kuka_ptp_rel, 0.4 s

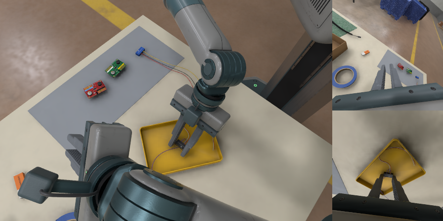R joints 77 -14 -91 88 -125 79 -118, 517 308 21, 32 28 -91, -66 75 0, 31. L joints 66 55 -39 89 94 -77 19, 728 351 231, 46 -56 -69, -25 -83 50, 16. Torso joints 679. Camera 603 511 657, -9 -44 -89, -99 14 3

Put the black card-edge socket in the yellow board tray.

R: PTP_REL {A1 0.01, A2 -0.07, A3 0.03, A4 -0.17, A5 0.07, A6 -0.03, A7 -0.11}
R: GRIP(46.3)
